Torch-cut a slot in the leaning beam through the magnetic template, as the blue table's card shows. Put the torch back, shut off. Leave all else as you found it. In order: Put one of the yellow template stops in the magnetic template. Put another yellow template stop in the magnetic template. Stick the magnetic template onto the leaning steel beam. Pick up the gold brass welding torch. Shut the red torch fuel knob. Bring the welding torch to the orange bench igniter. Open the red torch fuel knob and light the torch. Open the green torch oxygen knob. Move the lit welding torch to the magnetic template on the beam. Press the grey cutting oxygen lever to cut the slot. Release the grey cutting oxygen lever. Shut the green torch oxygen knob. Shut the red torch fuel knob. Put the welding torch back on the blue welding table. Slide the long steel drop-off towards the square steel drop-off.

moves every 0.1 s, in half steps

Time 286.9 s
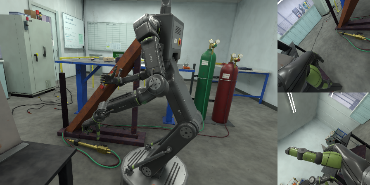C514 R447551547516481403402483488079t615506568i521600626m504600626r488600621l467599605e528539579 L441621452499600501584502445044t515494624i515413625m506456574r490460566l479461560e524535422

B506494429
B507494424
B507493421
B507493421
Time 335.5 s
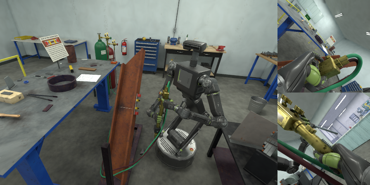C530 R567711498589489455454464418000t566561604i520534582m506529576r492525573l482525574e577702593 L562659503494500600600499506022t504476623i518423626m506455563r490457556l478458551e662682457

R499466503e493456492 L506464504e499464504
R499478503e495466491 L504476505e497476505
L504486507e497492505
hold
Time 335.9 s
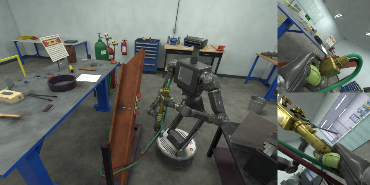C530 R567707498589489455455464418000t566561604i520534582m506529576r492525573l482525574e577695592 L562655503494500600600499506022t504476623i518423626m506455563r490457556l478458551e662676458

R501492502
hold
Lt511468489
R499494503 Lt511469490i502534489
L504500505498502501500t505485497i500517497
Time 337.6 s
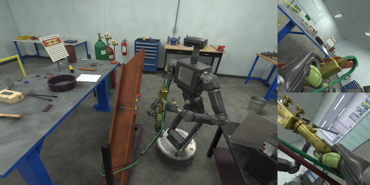C530 R567707498589484456454466418000t566562603i520534582m506528575r492524573l481525573e577695591 L563655488495500600600499505043t514492625i515413625m506457574r490460563l478460558e662674456

Li500501500r500500502
Lr500500502
Ll500501501
hold
L502496508
hold
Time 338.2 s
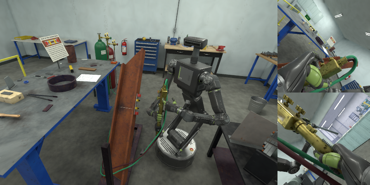C530 R567707498589484456454466418000t566562603i520534582m506528575r492524573l481525573e577695591 L563655488495500600600499505041t515492624i515415625m506457574r490460566l478461560e662674456

hold
hold
L522484491t500510500i500490500
L541472476
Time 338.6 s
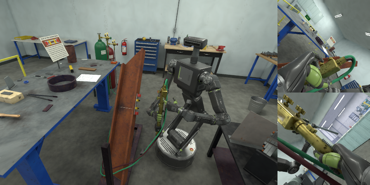C530 R567707498589484456454466418000t566562603i520534582m506528575r492524573l481525573e577695591 L566653487495500600600499505048t515496625i515410625m506457574r490460566l478461560e664674456

L555462463
L561458460
L563454459
R499490503 L561452460
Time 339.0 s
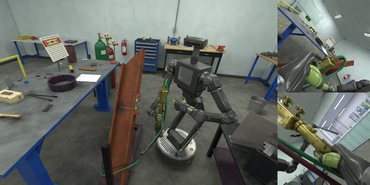C530 R567706498589484456454466418000t566562603i520534582m506528575r492524573l481525573e577695591 L577646479494501600600499506056t515501625i515405625m506457574r490460566l478461560e674667453

R488480502504506511500 L555442461498500501500e537460484
R475468500506510519500 L546432466496498501500e527456481
R466460498509514522500 L530420476494498500500e505468482
R458448499510518524500 L515412487492498501500e483478480
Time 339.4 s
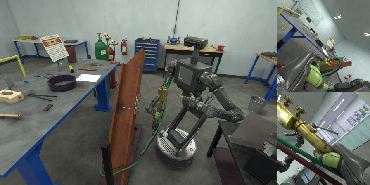C530 R561702497586494449450464421000t566562603i520534582m506528575r492524573l481525573e576696595 L587629470492504600600499508056t515501625i515405625m506457574r490460566l478461560e680659450

R452442501509520529500 L497410497490496501500e476466472
R448438502510522530500 L485410505490494501500e478448465
R448438502512522530500e465492534 L478412509490494501500e476438464
R448438502512522530500e450484541 L475412512490494501500e470436465
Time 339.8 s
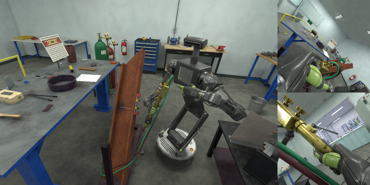C530 R549691496576513436446459427000t566562603i520534582m506528575r492524573l481525573e571696602 L583611470489512599599501511056t515501625i515405625m506457574r490460566l478461560e675649443

R449436504510522530500e446480540 L473412515490494501500
R450434508511522528500e455482531 L471414515490494501500
R452432507510522526500e457482524 L471414514490494501500
R450430508511522528500e451476524 L473410515490492501500
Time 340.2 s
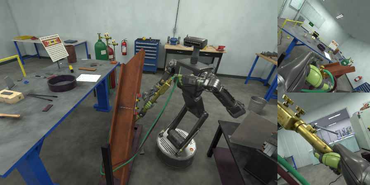C530 R538680496561530427443452433000t566562603i520534582m506528575r492524573l481525573e563692608 L575593472485520597599502515056t515501625i515405625m506457574r490460566l478461560e665637437

R451430509511522528500e445470526 L473410515489492504500
R451428511510524526500e443464525 L471410515489492504500
R454428513510522524500e446464521 L469414516488492502500
R454426513510522524500e449466512 L468416512484490501500
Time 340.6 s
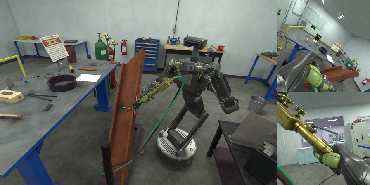C530 R528670497543543421443445439000t566562603i520534582m506528575r492524573l481525573e553687612 L569577474480527594598504520056t515501625i515405625m506457574r490460566l478461560e648627434

R454424515509522522500e457468503 L466428507478488503500
R458422513509522522500e467474494 L465442503474486504500
R458420513509522520500e472478484 L468460498474484504500
R461418515509522520500e472478478 L469476495473484502500
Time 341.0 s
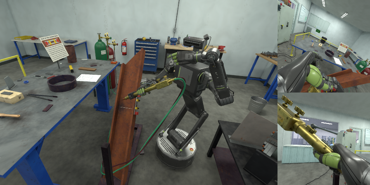C530 R516655498517556419446436445000t566561604i520534582m506528575r492524573l481525573e546682612 L559565472470545584595510529056t515501625i515405625m506457574r490460566l478461560e637614436

R463418516508522518500 L472490492473484502500
R465418515506520519500 L474496491472484505500
R465418515506520519500 L474502491472484505500
R469418514507520517500 L476508491473484502500
